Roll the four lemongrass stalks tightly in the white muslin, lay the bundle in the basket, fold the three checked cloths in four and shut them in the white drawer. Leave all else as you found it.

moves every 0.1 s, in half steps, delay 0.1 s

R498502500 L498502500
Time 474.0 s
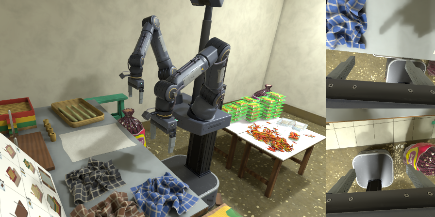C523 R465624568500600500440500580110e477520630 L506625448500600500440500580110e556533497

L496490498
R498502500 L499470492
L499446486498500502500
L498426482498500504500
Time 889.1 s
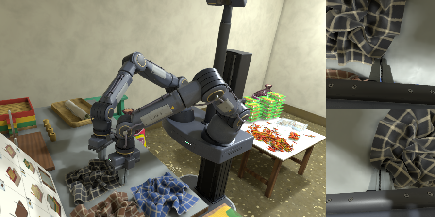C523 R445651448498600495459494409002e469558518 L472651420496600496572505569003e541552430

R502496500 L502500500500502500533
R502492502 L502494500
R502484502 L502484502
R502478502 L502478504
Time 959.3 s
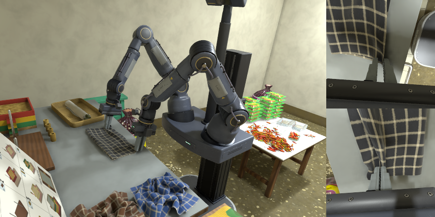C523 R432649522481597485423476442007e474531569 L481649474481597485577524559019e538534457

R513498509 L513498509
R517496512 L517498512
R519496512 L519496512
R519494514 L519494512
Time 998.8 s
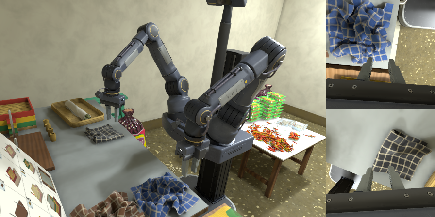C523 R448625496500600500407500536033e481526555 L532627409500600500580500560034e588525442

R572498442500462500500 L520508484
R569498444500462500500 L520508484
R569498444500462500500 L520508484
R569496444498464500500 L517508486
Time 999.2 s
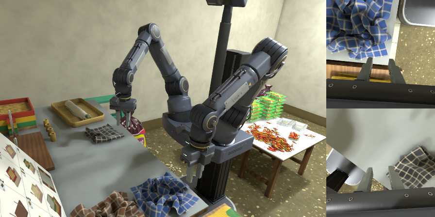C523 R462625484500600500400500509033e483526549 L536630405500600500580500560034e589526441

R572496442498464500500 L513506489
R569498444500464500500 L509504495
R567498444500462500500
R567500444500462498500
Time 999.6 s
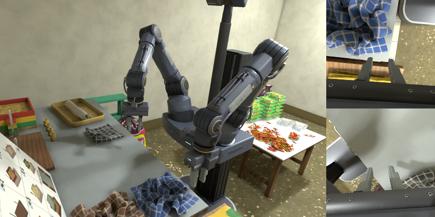C523 R477624472499600500401500483033e485528540 L538631402500600500580500560034e589526440

R570504440498466498500 L502498502
R572510436498470500500
R573516430500474500500
R573520428500474500500
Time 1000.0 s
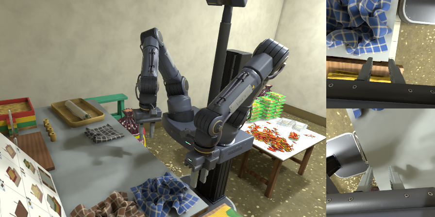C523 R491625459500600500409500459033e488531529 L538631402500600500580500560034e589526440

R567522432498476500500
R564520438498478500500
R549516452498484500500
R533510469500490500500
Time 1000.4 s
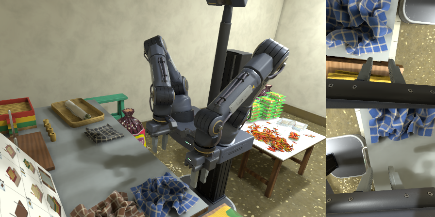C523 R506630444500600500417500444033e493539515 L539631402500600500580500560034e589526440

R515504485500494500500
hold
R500498502498500500500
hold
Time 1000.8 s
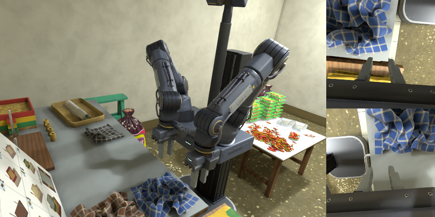C523 R510632440500600501421500439033e496542510 L538631402500600500580500560034e589526440

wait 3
R500498504
hold
R500498504
hold
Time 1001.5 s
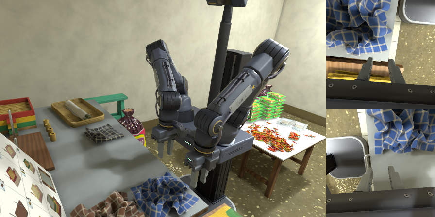C523 R510631440500600500420500440033e496541511 L538631402500600500580500560034e589526440

hold
R504504500 L500504504500494500500
R508510499500502502500 L500510504500488500500
R512516497498504502500 L501516506498482500500
R514518497498506502500 L501518506498478502500
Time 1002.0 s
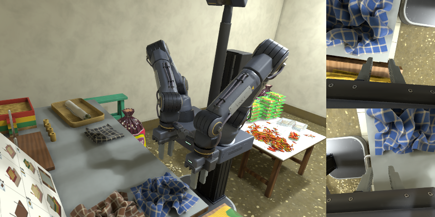C523 R511633439499600500420499440033e496542510 L539633402500600500577500564034e589527440

R514520497 L499520508498476502500
R514520495500506502500e503514484 L501522506498476502500
R514520495e503514486 L501520506498476502500
R516520495498506500500 L501520506498478502500
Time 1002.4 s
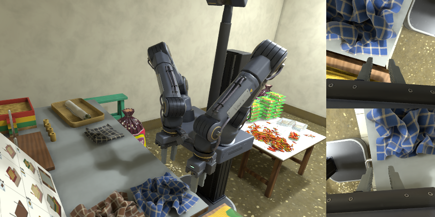C523 R514637438498600499417498444033e498544507 L539638403499600499564502577034e587527439

R514522497498504500500 L501522506500480500500
R510522497498504502500 L499522506500484500500
R504524498 L500520504
R502526500500502500500 L502520504
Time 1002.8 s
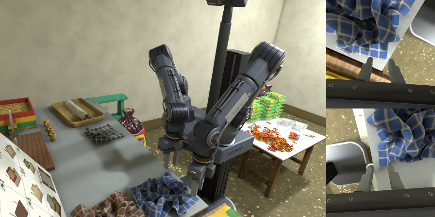C523 R516642437498600498416497446033e499546505 L539643404499600498554502584034e585528437

R496524498 L502522502
R491520493 L500522502
R487520493 L500520502
R488518495 L500518502
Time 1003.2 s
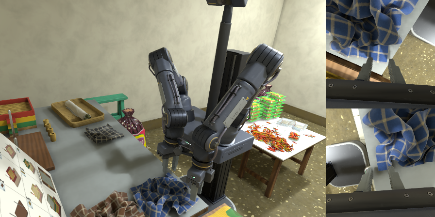C523 R515647436498600499416497446033e499549502 L539647404499600498554502584034e583530435

R492514497 L500514502
R494510497 L502510502e501508490
hold
hold
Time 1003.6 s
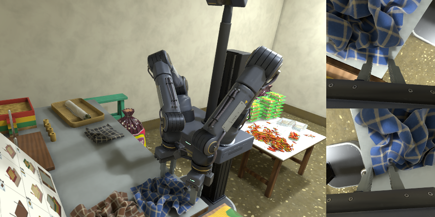C523 R514651434498600499416498447033e499551501 L539651404499600498554502584034e582532433

hold
R504502498 L500502502
R505506494 L500506502
hold
R502500500
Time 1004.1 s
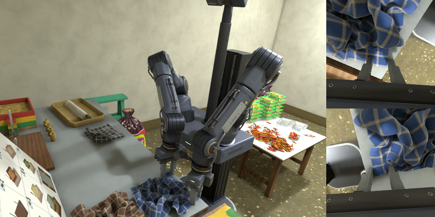C523 R514651434498600499416497447033e499552500 L539651404499600498554502584034e582532432

hold
hold
R500500502500500500492 L500498502500498500492
hold
hold
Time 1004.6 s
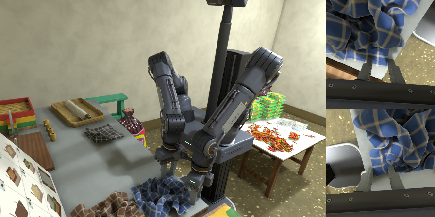C523 R514651433498600499416498446033e499552500 L539651404499600498553502585034e582532432

hold
R500500502500500500492
L500500502500500500492
R500500502500500500492
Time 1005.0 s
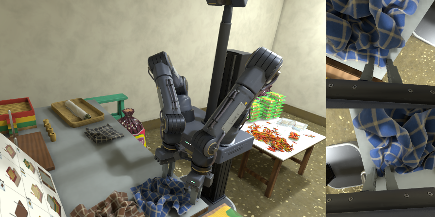C523 R514651433498600499416498446018e499553500 L539651404499600498553502585019e582532432

L502498504500500500492
R502500504500500500496
L502500502500500500496
R500500502500500500497 L500500502
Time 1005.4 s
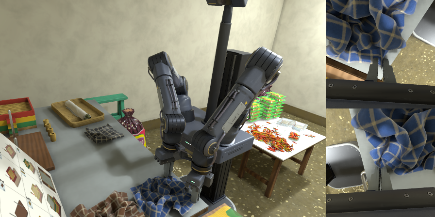C523 R514651433498600499416498447003e499553500 L539651404499600498553502585004e582532432

R500500502 L500500502498500500497
hold
hold
hold
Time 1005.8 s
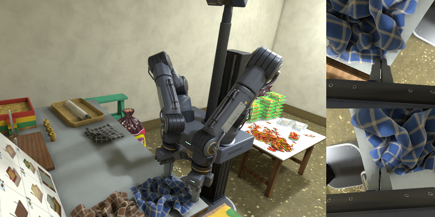C523 R514651433498600499416498447002e499553500 L539651404499600497553503585002e582532432

hold
R499486508500496500500 L500484504500508500500
R497468514500494500500 L499468506502518500500
R496448520500492500500 L501450508502526500500
R496438526500490500500 L503438510500530500500
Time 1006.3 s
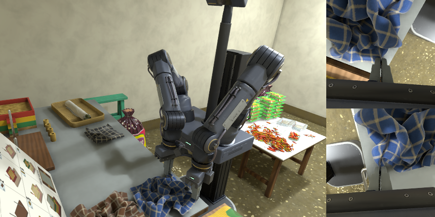C523 R514647435498600499417498444002e499551501 L539647404499600498560502580002e584531433

R493434531500490500500 L503432512500526500500
R490434539500494500500 L503434516500518500500
R486436543498498502500 L503438516498512502500
R486438547 L504438518498510502500
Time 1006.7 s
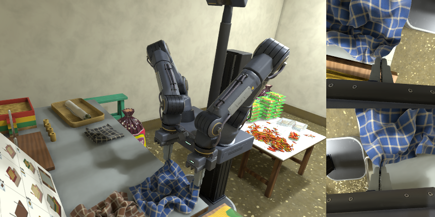C523 R512634441498600498420497440002e496542510 L539634407498600498572503569002e590526441

R485438549 L504436518498508502500
R485438549500500502500 L504436518498508502500
R485438549500500504500 L505438516498508502500
R483436549498500504500 L504436518498508502500
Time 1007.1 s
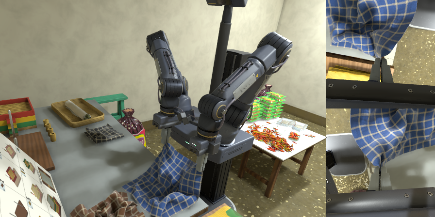C523 R509621451496600497420495440002e495533522 L540621410496600497576505565002e596522450

R483438549 L502438520498508502500
R483438549498500502500 L502438524498508502500
R483440551 L499440528498506504500
R483442553500500504500 L495440534
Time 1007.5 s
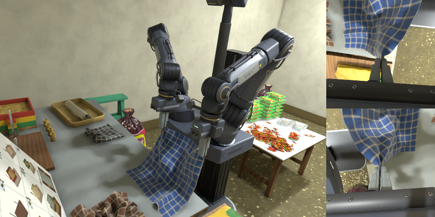C523 R505608461494600495420493440002e495525535 L541608414495600495579507560002e601519459

R481444550498500504500 L493442535500500502500
R481442550498500504500 L491442537498500502500
R481442552 L490442539498500504500
R481442552498500504500 L490442539498500504500
